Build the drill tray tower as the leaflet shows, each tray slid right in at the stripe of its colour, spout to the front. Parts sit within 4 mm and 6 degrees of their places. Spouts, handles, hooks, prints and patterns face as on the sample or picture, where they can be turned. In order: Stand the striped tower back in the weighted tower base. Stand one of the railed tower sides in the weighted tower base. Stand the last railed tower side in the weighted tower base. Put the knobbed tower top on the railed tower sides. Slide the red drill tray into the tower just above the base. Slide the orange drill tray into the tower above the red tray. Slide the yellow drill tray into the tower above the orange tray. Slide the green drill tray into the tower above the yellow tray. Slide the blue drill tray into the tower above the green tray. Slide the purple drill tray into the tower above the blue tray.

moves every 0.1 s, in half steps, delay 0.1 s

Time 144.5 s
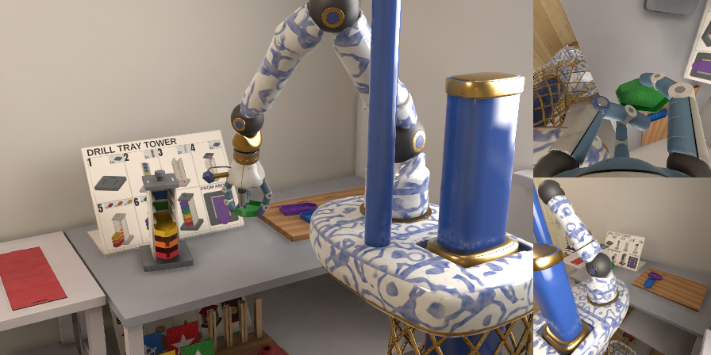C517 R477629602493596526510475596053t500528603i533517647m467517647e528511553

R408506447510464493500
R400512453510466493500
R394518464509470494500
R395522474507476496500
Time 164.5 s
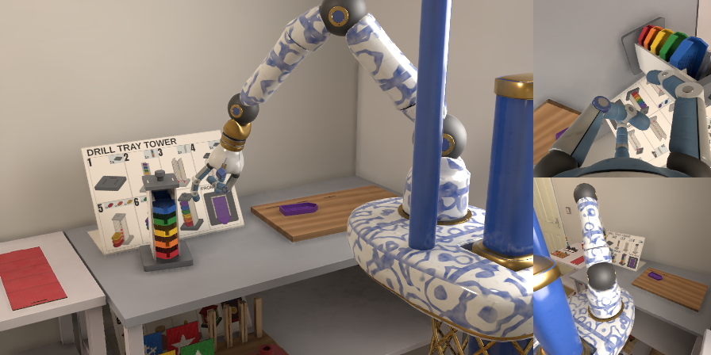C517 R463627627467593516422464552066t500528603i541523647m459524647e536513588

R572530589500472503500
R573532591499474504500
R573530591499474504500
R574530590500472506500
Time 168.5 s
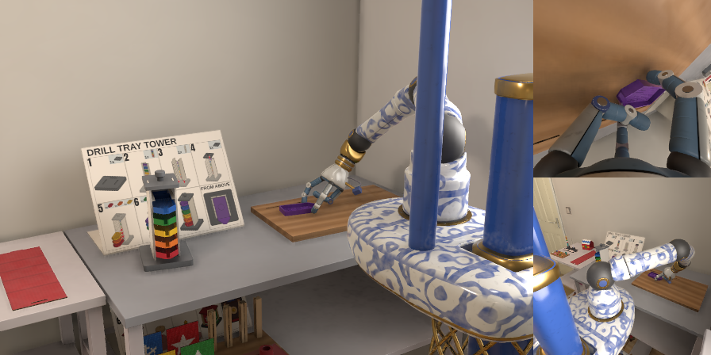C517 R531665709446582482422443475064t500528603i540523647m460523647e601567663

Ri493496500
Ri490495498m510496498
Ri486494497m514494497
Ri482493495m518493496
Ri480493494m520494494
Ri479494494m521495494
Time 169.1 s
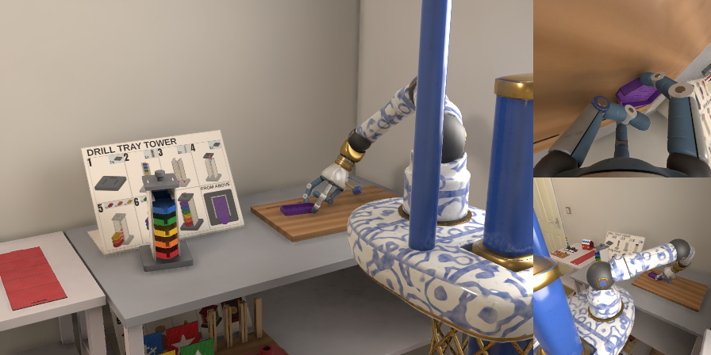C517 R531665709445582482422443475053t500528603i533517647m467517647e601567663

Ri478496494m522497494
hold
hold
R500474497501502499500
R500450494501504499500
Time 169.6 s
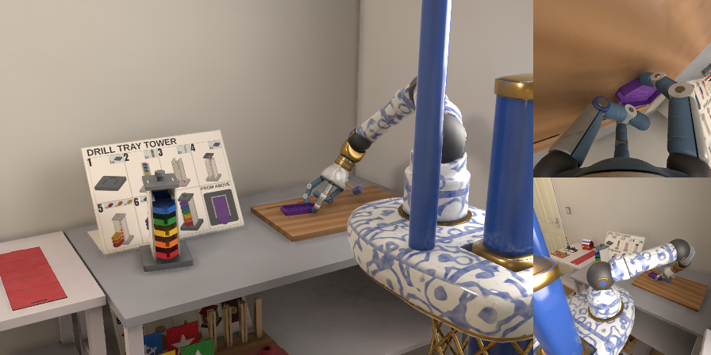C517 R531665709445582482422443475053t500528603i533517647m467517647e601567663

R499444479500516494500
R497456463497528489500
R499472453497536486500
R500484452499538487500
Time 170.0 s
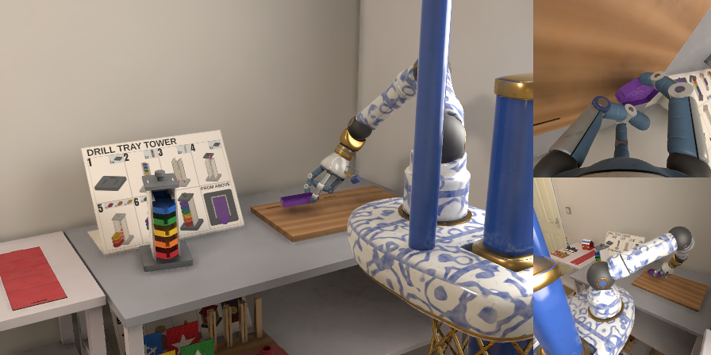C517 R531654703449586492415448490052t500528603i533517647m467517647e602549658

R499490453500538489500
R497490452501538490500
R496490450500538492500
R496492450501538493500
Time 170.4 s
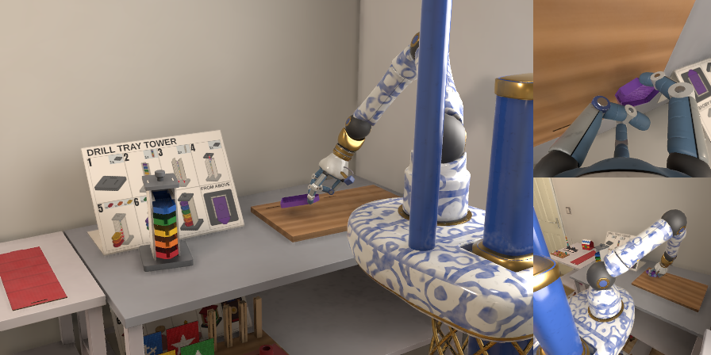C517 R531652694454589504412454511052t500528603i533517647m467517647e599538653

R495492449501538493500
R493492448503538494500
R490492448503538497500
R489494446504540499500
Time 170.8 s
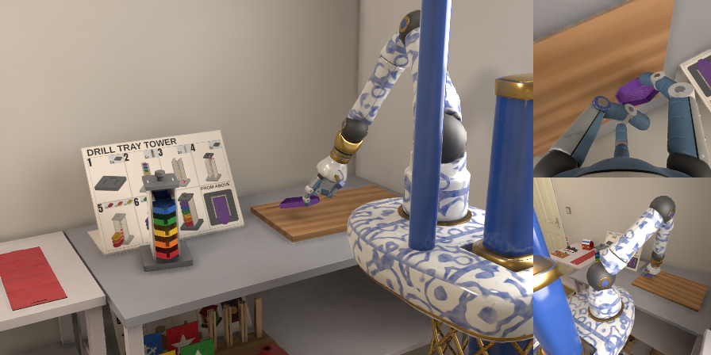C517 R529651683461590520418456537052t500528603i533517647m467517647e587524644

R486494443506540500500
R483494441506538500500
R481494438506538503500e449482474
R476496436507538504500e449490480
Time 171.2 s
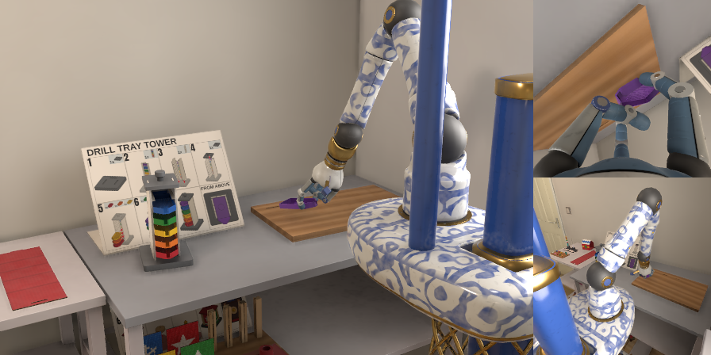C517 R526649671468589534432454557052t500528603i533517647m467517647e576518637

R472498432508538506500e444498483
R464500426508538506500e432506483
R450502418510536507500e418516483
R438506412510532507500e408526481
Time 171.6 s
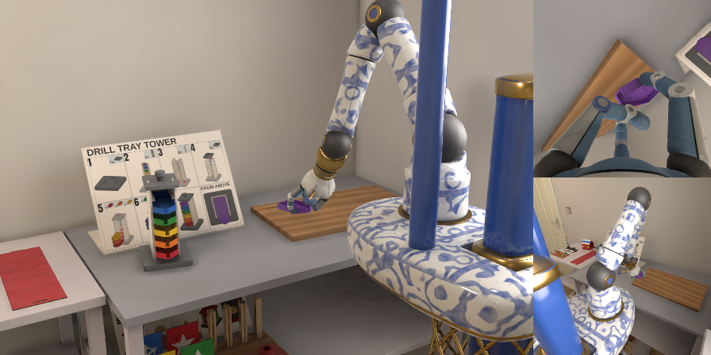C517 R519649656475585547452447570052t500528603i533517647m467517647e562519634

R428508413506522506500e408532475
R423510416504514504500e411532473
R420506419503508503500e418532466
R420502416503506503500e427528460
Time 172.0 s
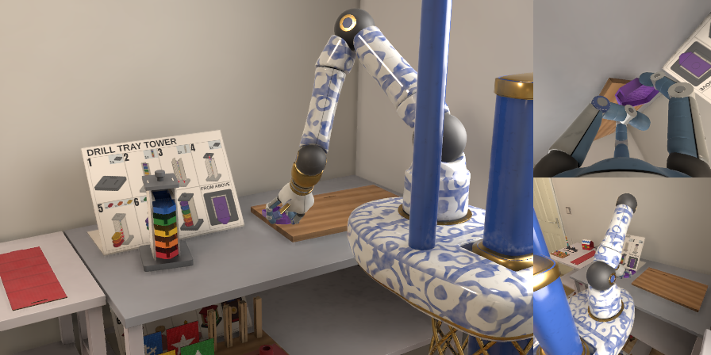C517 R503651638478582553463443573052t500528603i533517647m467517647e544526628

R423492413503506503500e438520454
R428482411501506501500e447516452
R434474408500504503500
R440466408500504503500
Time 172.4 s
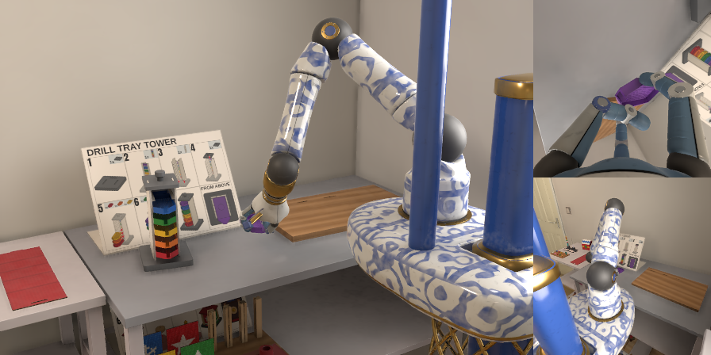C517 R490648622480581555467442574052t500528603i533517647m467517647e534529621

R445458408503504503500
R450452409
R454448408501504501500
R457444411500504503500
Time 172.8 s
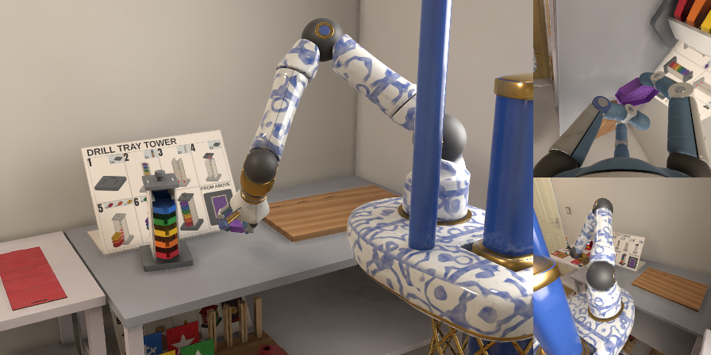C517 R477638600481580557470440574052t500528603i533517647m467517647e527528606

R450442415500504503500
R440442425501504501500e478510457
R423448442501504501500e472524463
R407456463503504503500
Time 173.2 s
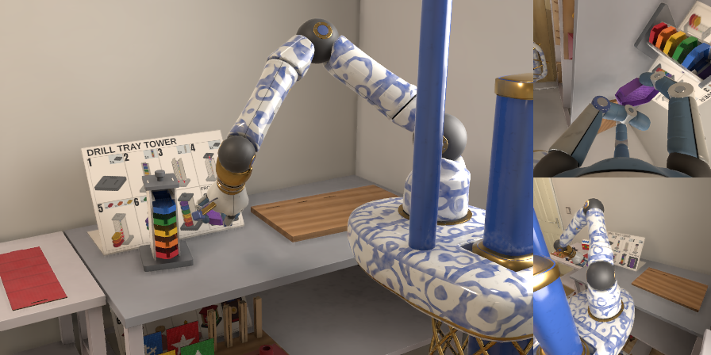C517 R465626584482580558473439575052t500528603i533517647m467517647e522529597

R397470492
R397484518503502503500
R408496535501502504500
R429502536
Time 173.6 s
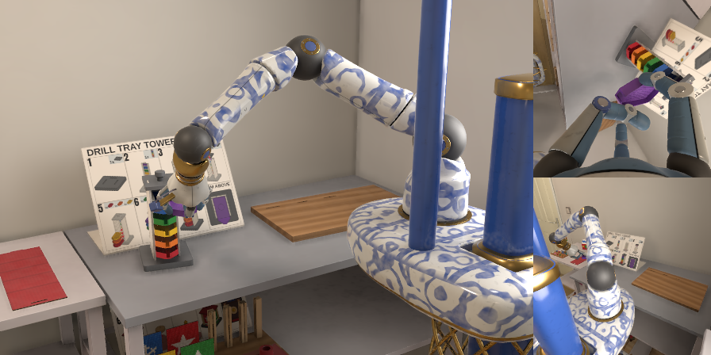C517 R446622585483579559476439575052t500528603i533517647m467517647e517536593

R460504525
hold
R499500504
R500498503501500501500
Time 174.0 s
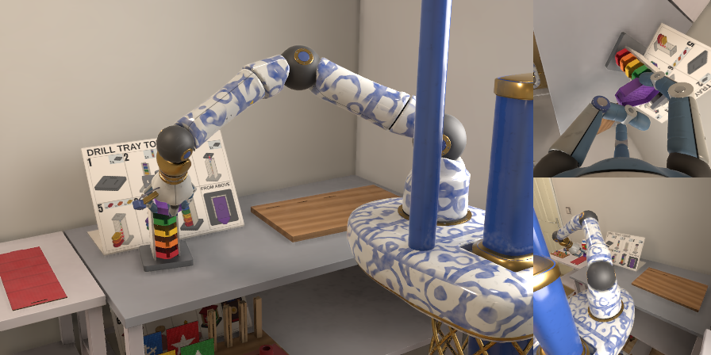C517 R439623589482579559476438575052t500528603i533517647m467517647e514542593

hold
R500500500
hold
R500500503
R499500507
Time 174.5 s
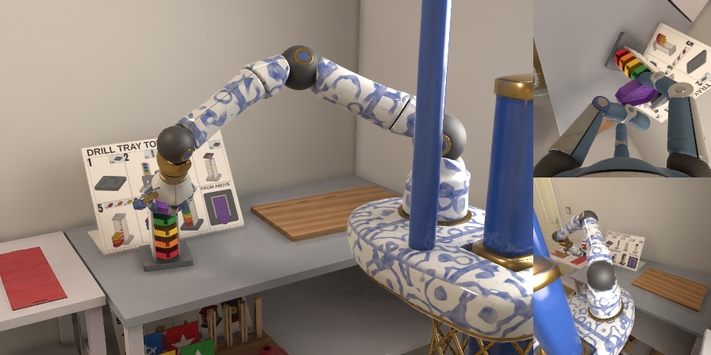C517 R439623589482578560477438575052t500528603i533517647m467517647e514541593

R497500511
R497500511500500503500
R496500513
R496498516
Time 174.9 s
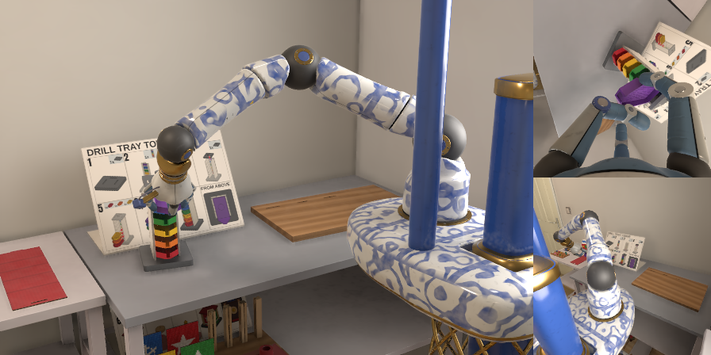C517 R438623592481578560477437575052t500528603i533517647m467517647e514541594

R494500520
R494500525
R490500535
R486500545
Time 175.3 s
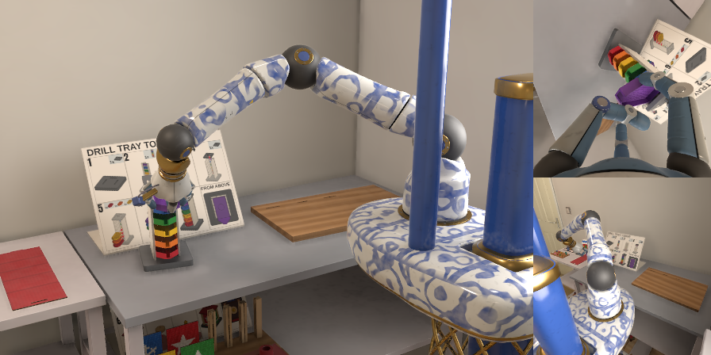C517 R437623597481578560477438575052t500528603i533517647m467517647e514542596

R484502552
R484502555
R487502552
R488502545
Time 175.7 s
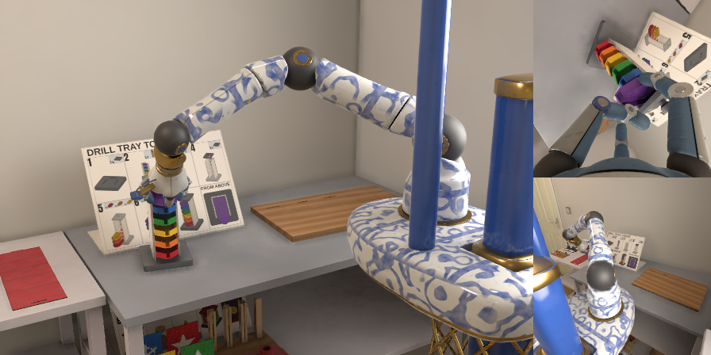C517 R434623607481578560477438575052t500528603i533517647m467517647e515543600

R490500532
R494500523
R497500511
hold
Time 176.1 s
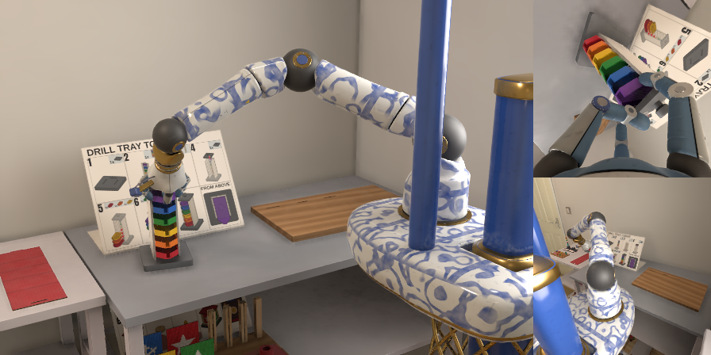C517 R432624613481578559477438575052t500528603i533516647m467516647e515544603

hold
hold
Ri513508500m488507500
Ri515509500m485509500
Ri516509500m484509500
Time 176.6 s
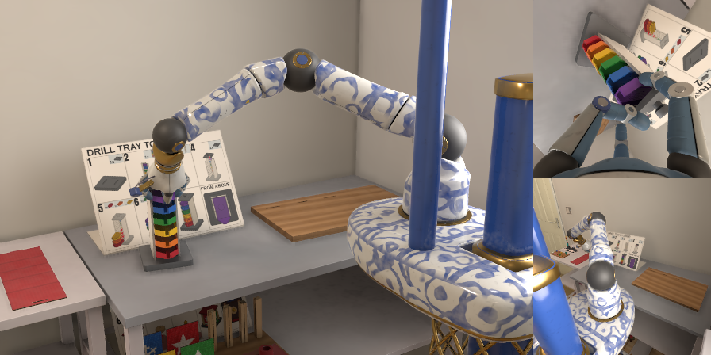C517 R432624613481578560477437575053t500528603i534517647m467517647e515544603

Ri509506499m489507499
Ri498500499m501501499
Ri494498500m506499500
Ri493498500m507498500
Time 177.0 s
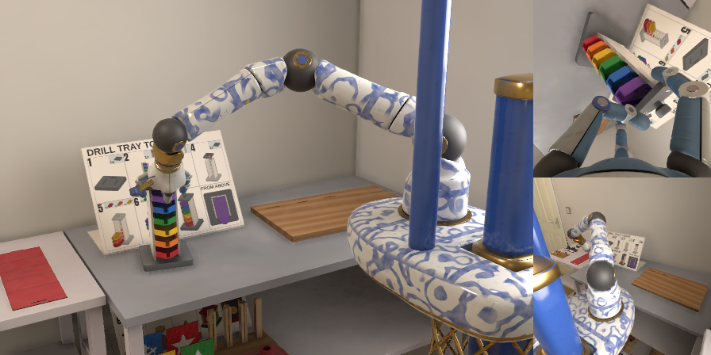C517 R432624613481578560478437575075t500528603i548525647m452526647e515544603

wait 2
Ri496499499m502499500
Ri495499499m503499500
Ri495500499m504499500
R501498496m504499500
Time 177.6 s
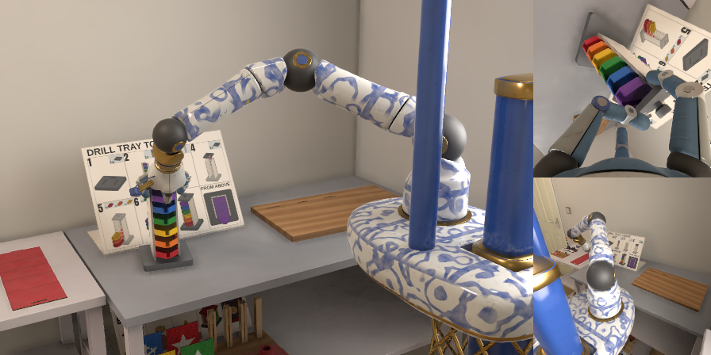C517 R432624613481578560477437575064t500528603i539522646m459523647e515544603

R507496479i498502501m504499500
R513496462i501503502m502500500
R516496451i503501501m499501500
R514496452m497501500
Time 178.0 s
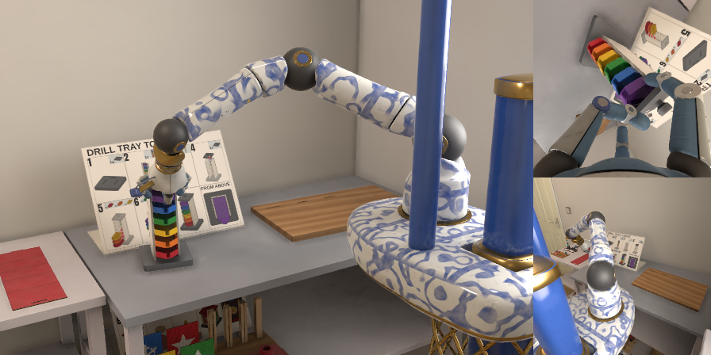C517 R434623608481578560478437575062t500528603i538525647m462522647e515543600

R510496468i502499499
hold
hold
hold
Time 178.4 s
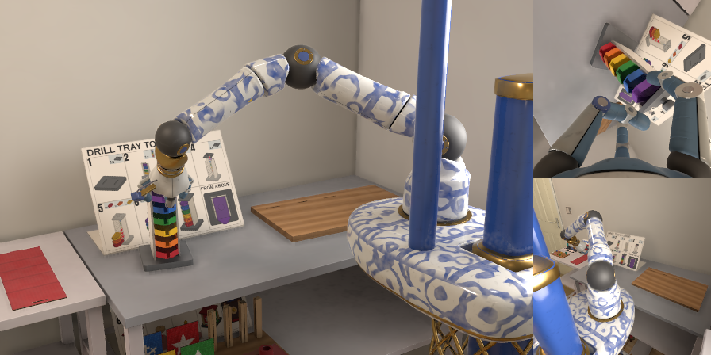C517 R435623602481578560477437575065t500528603i540524647m460523647e515542598

R510490470t500489517i485491500m514492500
R519478439t500456539i490494500m509494500
R522474428t500439540i497498500m503498500
R519480439t500442525i508505500m492505500
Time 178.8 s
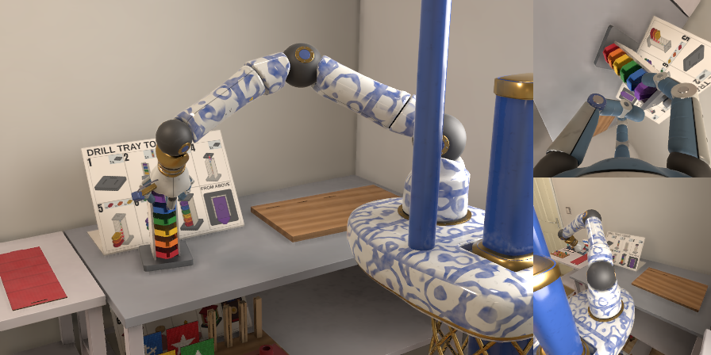C517 R438620594481578560477437575035t500505631i531518647m468518647e515539594

R510488465t500456508i514508500m487508500
R504494487t500473502i513507500m487508500
Ri509505500
hold
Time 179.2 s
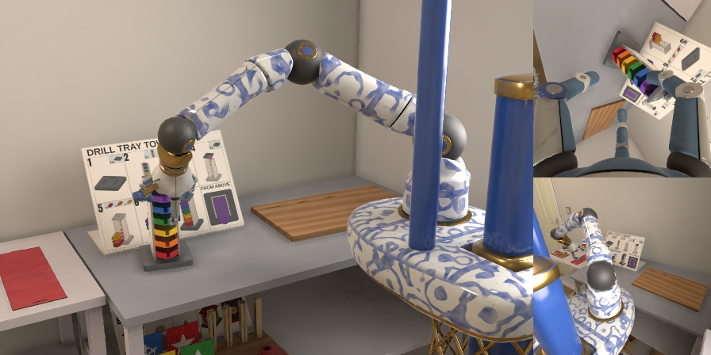C517 R439618588481578560478437575087t500449647i544526647m456526647e515538592

hold
hold
hold
hold
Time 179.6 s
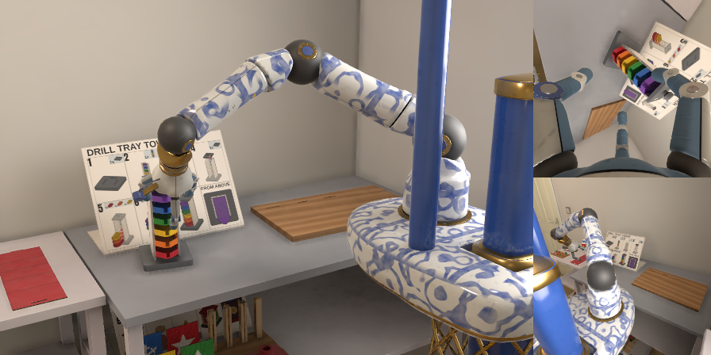C517 R439618588481578560477437575093t500446647i547527647m453527647e515538592

hold
hold
hold
hold
